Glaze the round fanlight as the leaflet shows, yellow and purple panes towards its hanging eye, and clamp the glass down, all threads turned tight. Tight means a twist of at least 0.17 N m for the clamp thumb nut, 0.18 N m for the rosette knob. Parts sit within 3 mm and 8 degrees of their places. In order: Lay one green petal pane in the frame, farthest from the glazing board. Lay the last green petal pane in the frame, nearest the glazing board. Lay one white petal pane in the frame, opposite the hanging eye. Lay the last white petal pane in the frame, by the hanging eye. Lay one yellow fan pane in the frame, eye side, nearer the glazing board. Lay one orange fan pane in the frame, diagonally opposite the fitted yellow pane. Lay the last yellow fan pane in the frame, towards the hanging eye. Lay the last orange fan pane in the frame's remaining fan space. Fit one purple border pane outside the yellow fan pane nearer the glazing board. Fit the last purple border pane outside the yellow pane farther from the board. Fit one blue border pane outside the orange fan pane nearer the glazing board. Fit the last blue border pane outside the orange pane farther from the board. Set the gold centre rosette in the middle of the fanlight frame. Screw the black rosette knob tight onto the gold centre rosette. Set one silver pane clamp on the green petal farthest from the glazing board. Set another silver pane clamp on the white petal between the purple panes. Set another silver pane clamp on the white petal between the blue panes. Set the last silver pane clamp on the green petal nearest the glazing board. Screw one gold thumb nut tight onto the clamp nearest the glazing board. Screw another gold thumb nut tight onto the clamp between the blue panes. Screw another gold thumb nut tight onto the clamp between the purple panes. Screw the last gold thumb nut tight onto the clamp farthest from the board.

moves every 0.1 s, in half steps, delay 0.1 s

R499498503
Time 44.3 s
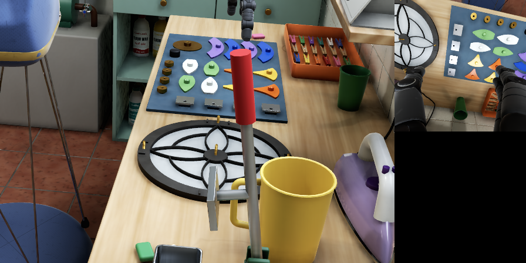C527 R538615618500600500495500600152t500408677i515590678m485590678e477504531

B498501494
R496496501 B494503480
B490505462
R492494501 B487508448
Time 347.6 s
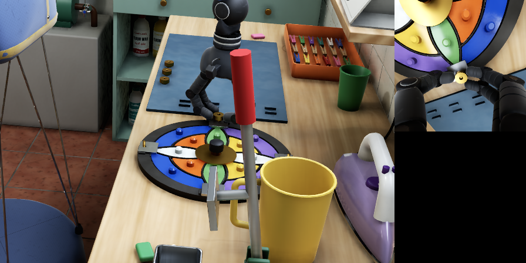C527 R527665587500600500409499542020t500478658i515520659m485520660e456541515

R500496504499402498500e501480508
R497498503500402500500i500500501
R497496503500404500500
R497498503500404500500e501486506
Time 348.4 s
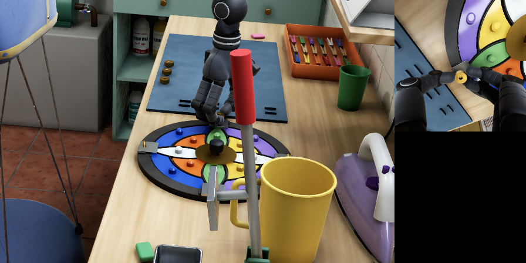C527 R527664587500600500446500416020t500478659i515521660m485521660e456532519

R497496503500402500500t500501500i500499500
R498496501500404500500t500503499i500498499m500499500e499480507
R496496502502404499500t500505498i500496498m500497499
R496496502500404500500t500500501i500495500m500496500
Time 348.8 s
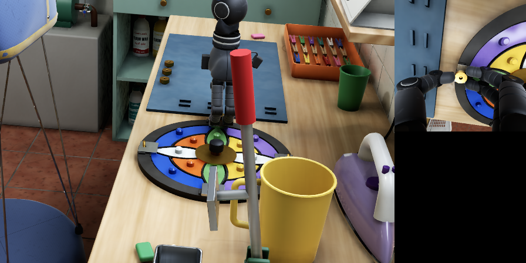C527 R527664587500600500515500401019t500478658i515520660m485521660e457528522

R496498502500402500500t500499500m500496500e500478511
R498498501500432500500t500499500i500501501m500496501
R499496503500508500500m500496501
R499498503500570500500t500505498i500496498m500498499
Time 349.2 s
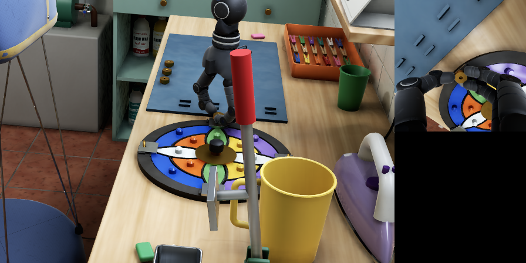C527 R527664587500600500564500423016t500478659i515517660m485516660e457523524

R498498501500594500500t500510495i500492496m500495496e497528484
R501498502500596500500t500514493i500488494m500491494
R501498502498598501500i500491495m500492495
R501496502497598499500i500491496e501524488
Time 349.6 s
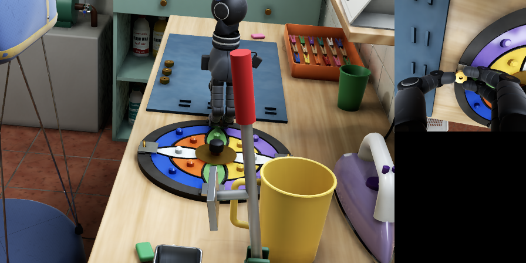C527 R527665587500600500502500400011t500481657i515514659m485515659e457528522

R500496500499598498500t500511495i500492497m500492497
R500496500500598500500e500524489
R500496500500596500500t500510495m500493497
R500496500498598501500i500493497m500494497
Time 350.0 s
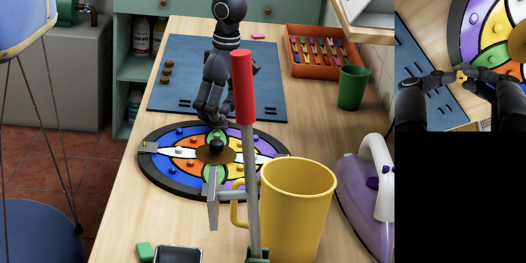C527 R527665587500600500435500424011t500481658i515514659m485515659e457532519

R500496500500596500500t500509495m500494497e501522493
R500498500500598500500i500494497
R498496501500598500500t500508496m500495498
R497496499498598501500e498520490
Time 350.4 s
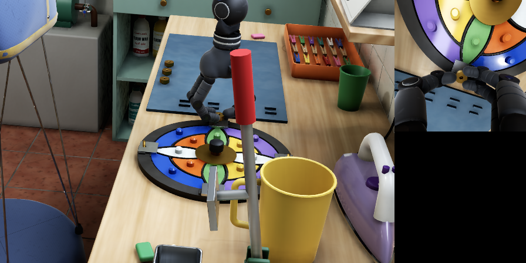C527 R528665587500600500401500485011t500481658i515514659m485515659e456536517

R498498501498598501500
R498496501498596501500
R498496501500596500500t500507496e499520492
R496498502500596500500
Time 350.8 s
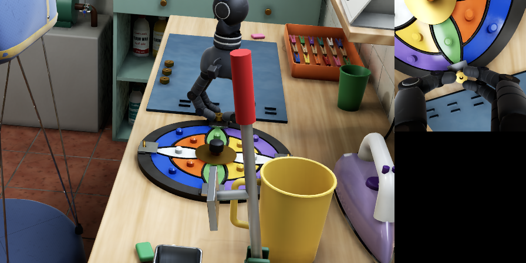C527 R528665587500600500415500553011t500481658i515515660m485515660e456541516

R496496502500598500500
R496496502498598501500e499520492
R496498502498596501500
R497496503498598501500e499520494
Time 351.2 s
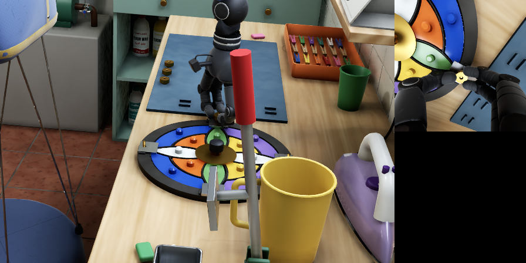C527 R527665586499600500471500596011t500481658i515515660m485515660e456544514

R499496503500598500500e497518493
R499498503499598498500
R497496503499598498500e498518495
R499496503500596500500
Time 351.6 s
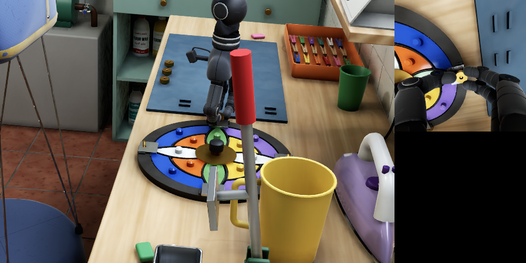C527 R527665586500600500542500591011t500481658i515515659m485515659e455548513

R499496503501598502500
R499496503498598501500e500514496
R499498503498596501500
R499496503500598500500t500505498i500496499m500497499
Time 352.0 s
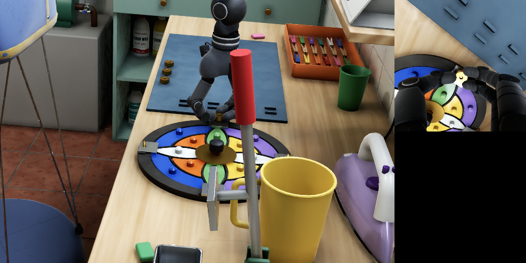C527 R527665587500600500591500541011t500481658i515515659m485515659e455551512

R499496503500598500500t500501500i500499500m500499500e498518495
R499498503500594500500t500499500i500501500m500501500
R499498503500532500500t500497500i500503500m500503500
R498498501500458500500t500497499i500504499m500504499e501496502
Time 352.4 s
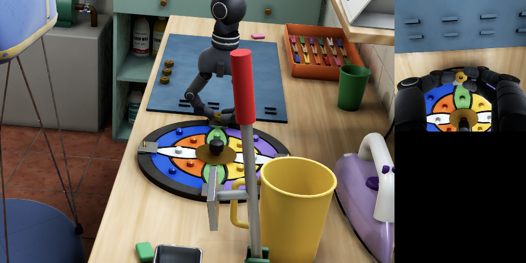C527 R527665587500600501597500476014t500479659i515515660m485516660e455554511

R500498500500414500500i500503500m500503500
R500496500500404500500i500502500e498486501
R498498501500402500500i500502500m500502500
R499496503500400500500t500501500
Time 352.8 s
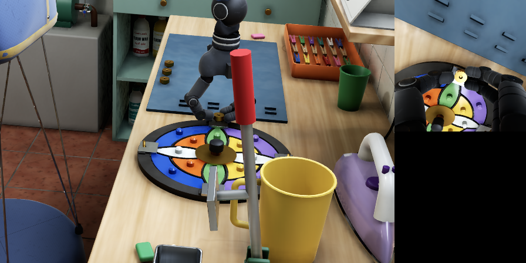C527 R527665587500600500593500536019t500477658i515519660m485519660e455552512

R499496503500402500500m500501500e502488504
R498496501500404500500i500501500
R499496503500404500500e502486505
R499498503500402500500t500500501
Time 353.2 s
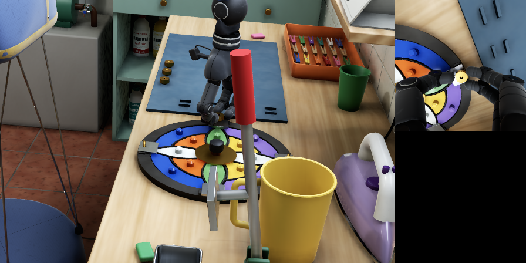C527 R527665586499600500546500589020t500478658i515520660m485520659e455549513

R501496502500402500500m500501501e499484503
R501498502502402499500
R499496503502404499500e500486504
R499498503500402500500
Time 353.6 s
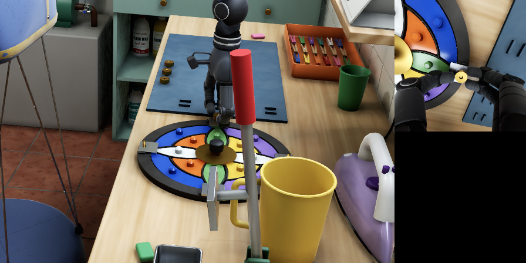C527 R527665587500600500476499597021t500477659i515521660m485521660e456546514

R500496504499402498500
R499498503500404500500e500484504
R499496503500404500500
R499496503500404500500
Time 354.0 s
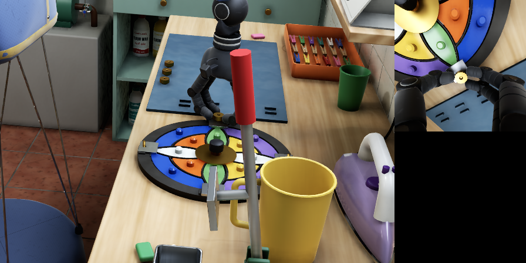C527 R528665587500600500418500557021t500477659i515521660m485521660e456542515

R500498504500404500500e502488505
R499498503502404499500
R497496503502402499500e498482505
R497496503499402498500
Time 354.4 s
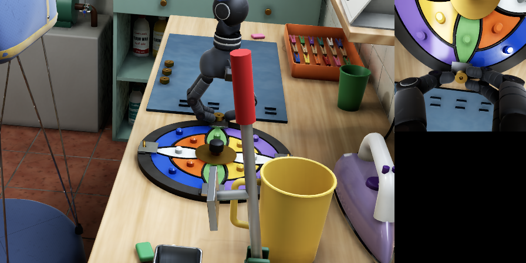C527 R528665587500600500401500490021t500477659i515521660m485521660e456538517

R497496503499402498500
R499496503500404500500e501484506
R499496503500404500500
R497496503500404500500e501482508
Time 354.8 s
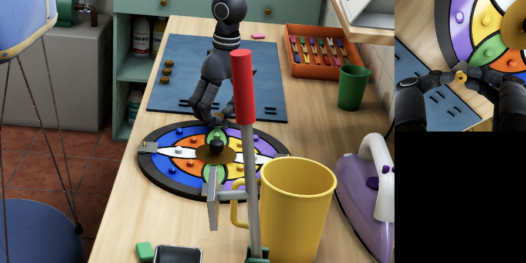C527 R528665587500600500432500427021t500477659i515521660m485521660e457534519

R496498502500402500500
R499496503502402499500t500501499m500499499e500482509
R496498502500404500500t500503499i500498500m500497499
R496496502500402500500t500505498i500497499m500496498
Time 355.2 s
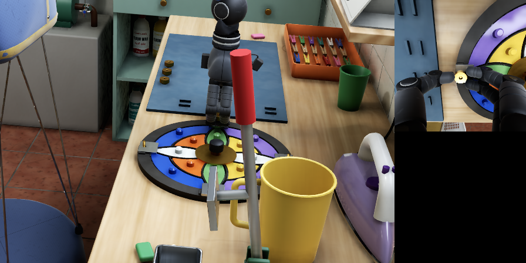C527 R527665587500600500498500400020t500478658i515521660m485521660e457529521

R496496502500404500500t500501500i500496500m500495500e502482510
R498496501502404499500t500499501i500496501m500496501
R498498501500418500500t500499500i500496501m500501501
R498498501500454500500t500502500i500499500m500500499
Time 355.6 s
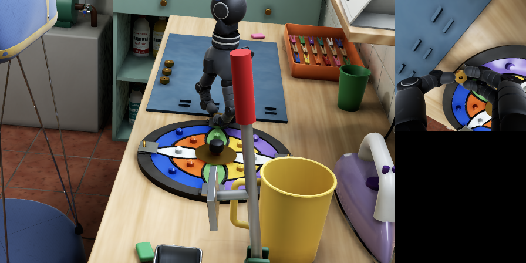C527 R527665587500600500563500422015t500478659i515517660m485516660e457525523

R499496503500486500500t500507496i500496497m500496497
Rt500512494i500493495m500491496
Rt500509495i500495496m500494497
R498496501500516500500t500509496i500494498m500493498e500504500
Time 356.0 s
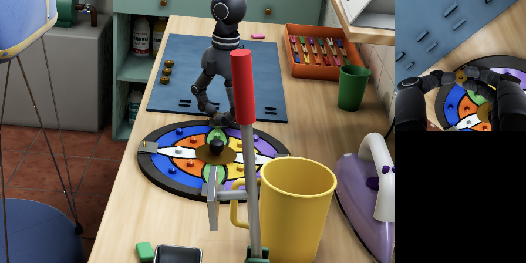C527 R527665587500600500572500431011t500481658i515515659m485515659e457524524

R498496501500552500500t500510495i500493497
R501496502500584500500t500511495m500493497
R501496502500596500500e501526487
R501496502500598500500t500510495
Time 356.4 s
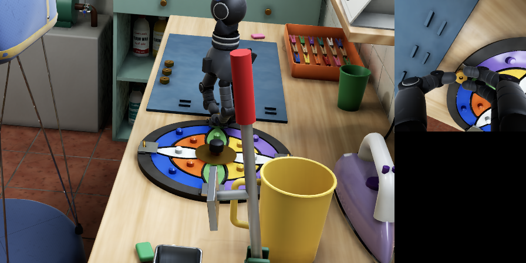C527 R527665587500600500537500407010t500481658i515514659m485514659e457526523

R501496502500598500500t500509495i500494497m500494497
R500496500500598500500i500495498e500524489
R500496500498598501500t500508496
R500496500498598501500m500495498
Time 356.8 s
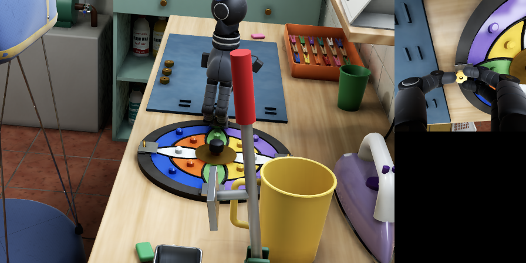C527 R527665587500600500467500406011t500481658i515515659m485514659e457530520

R500496500500598500500t500507496i500495498e499526487
R500498500500598500500i500496498
R500498500498598501500
R498496501498598501500e498520490
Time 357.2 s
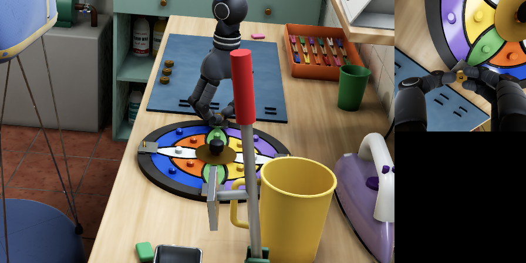C527 R528665587500600500413500451011t500481658i515515659m485514659e456535518

R498496501499598498500
R497498499500596500500
R497498499500596500500e499522492
R498496501498596501500
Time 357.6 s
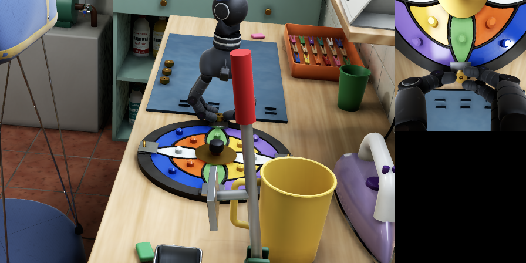C527 R528665587500600500402500521011t500481658i515515659m485515659e456539516

R498496501498598501500
R498498501500598500500e498522490
R496496502500596500500
R496496502500596500500
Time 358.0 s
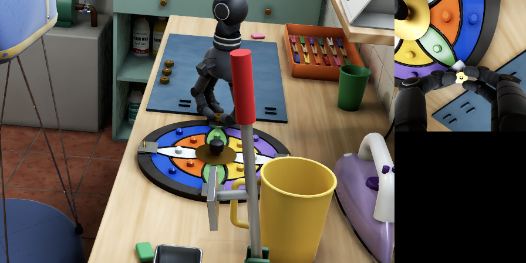C527 R528665586500600500440500580011t500481658i515515660m485515659e456543515

R496498502500598500500e497518493
R496496502498598501500
R497496503498596501500
R497496503500598500500e500522496
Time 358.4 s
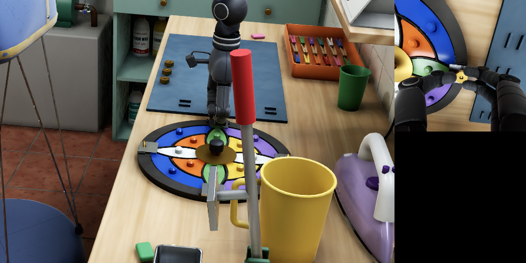C527 R527665586500600500507500600011t500481658i515515660m485515659e455546513

R497496503500598500500
R499496503498598501500e500516496
R499496503498596501500
R499496503500596500500e498516495
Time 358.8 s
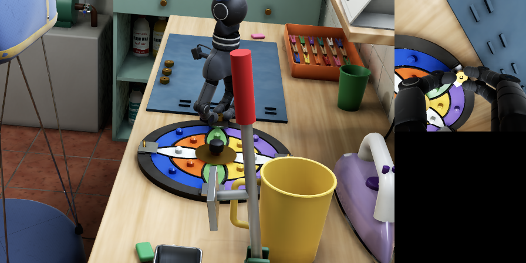C527 R527665587499600500571500570011t500481658i515515660m485515659e455550512

R499496503500598500500
R499496503500598500500t500504498i500497499m500496498
R499496503500598500500t500501500i500499500m500499500e498516496
R499496503498594501500t500499500i500501500m500501500
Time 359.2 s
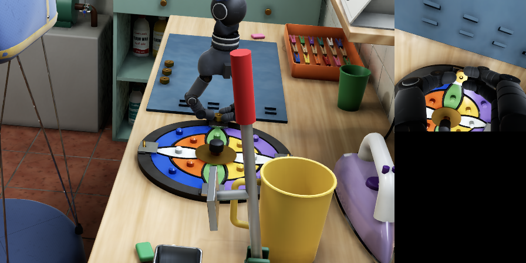C527 R527665587500600501600500505011t500481658i515515660m485515659e455553511

R501496502500532500500t500498500i500503500m500503500
R500498500500456500500t500497499i500504499m500504499e497496497
R498496501500412500500i500504500m500503500
R499496503500402500500t500498499
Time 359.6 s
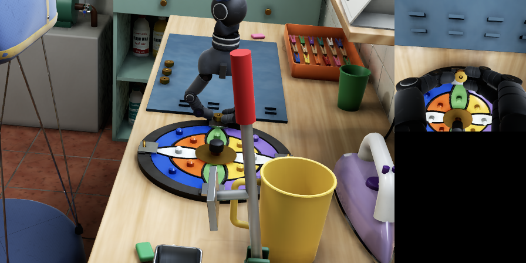C527 R527665587500600500600500501018t500478658i515518659m485518659e455554511

R499498503500402500500e501492502
R498498501500404500500t500501500i500501500m500502500
R498496501500402500500e499484503
R498496501502402499500m500502500
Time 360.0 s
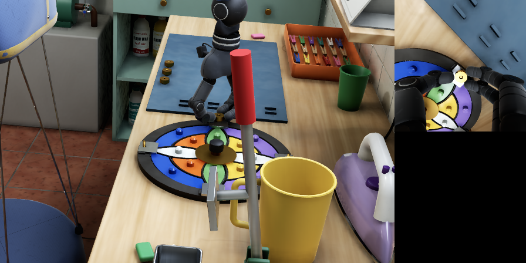C527 R527665587499600500574500567020t500477658i515520660m485519659e455551512

R501496502500404500500t500500501e502486505
R501498502500404500500
R501496502500402500500e502486505
R499498503500402500500
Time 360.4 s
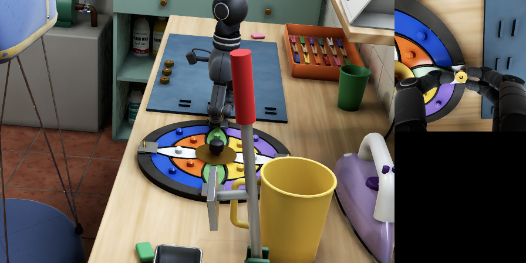C527 R527665586499600500512500599021t500477659i515520660m485521660e456547513

R500496504502404499500e500486504
R499498503502402499500
R499496503499402498500e500484504
R499498503499402498500
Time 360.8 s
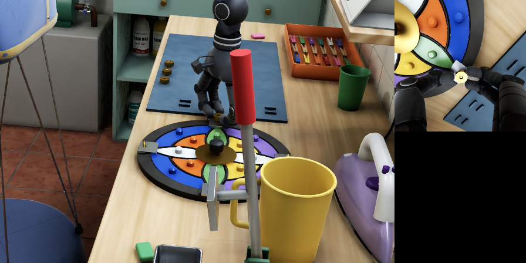C527 R527665586500600500444500583021t500477659i515520660m485521660e456544514

R500496504500402500500e503484507
R499496503500402500500
R499496503500404500500
R497498503500402500500e501484506
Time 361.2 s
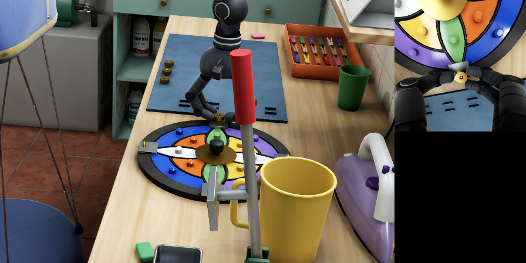C527 R528665587500600500403500525021t500477659i515521660m485521660e456540516

R499498503500402500500
R500496504502404499500
R497496503502402499500e501486506
R496496502500404500500
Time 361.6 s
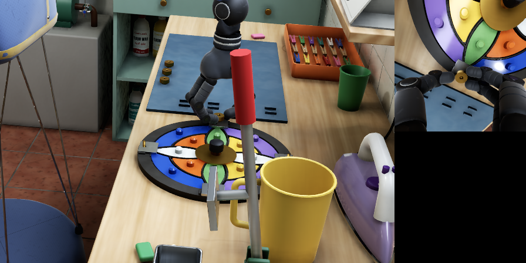C527 R528665587500600500411500455021t500477659i515521660m485521660e457537518

R497496503500404500500e501480508
R497498503500402500500
R497496503502402499500e500482509
R499496503502404499500t500501499
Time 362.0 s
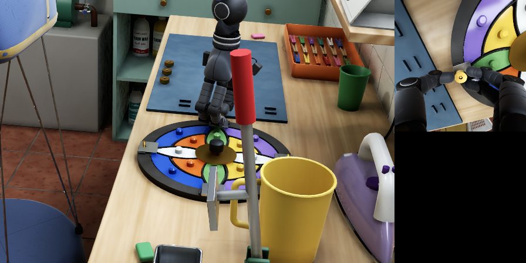C527 R527665587500600500463500407021t500477659i515521660m485521660e457532520

R498496501499402498500t500503499i500498500m500499500
R496498502500402500500t500501499i500500501m500500501e502482510
R496498502500404500500t500505498i500497499m500497499
R498496501502402499500t500509496i500494497m500493497
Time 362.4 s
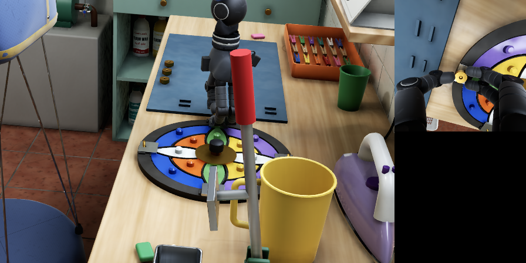C527 R527665587500600500532500405019t500478658i515520660m485520660e457527522

R498496501500432500500t500509496
R498496501500506500500t500510494i500492496m500492496e500500500
R501496502500572500500t500510494e500518491
R500496500500598500500t500512494i500491496m500491496
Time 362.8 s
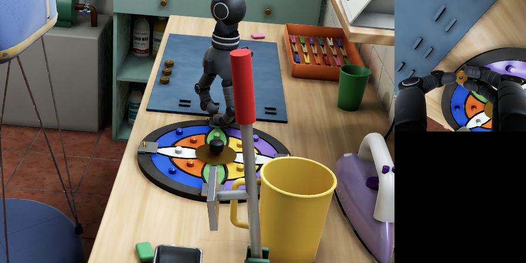C527 R527665587500600500554500416012t500482657i515517658m485517658e457525524

R500496500500602500500e497528484
R500496500500602500500
R500496500500602500500t500512494
R500498500500604500500e499526487
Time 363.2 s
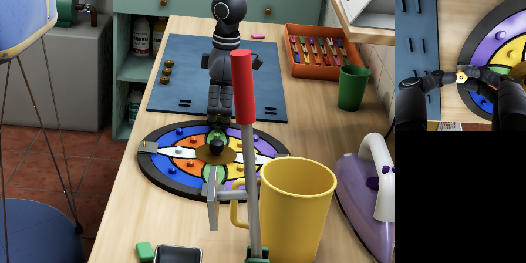C527 R527665587500600500484500401012t500482657i515516659m485517659e457529521

R500498500500602500500
R500498500500600500500
R497498499500602500500e499528487
R497498499500600500500
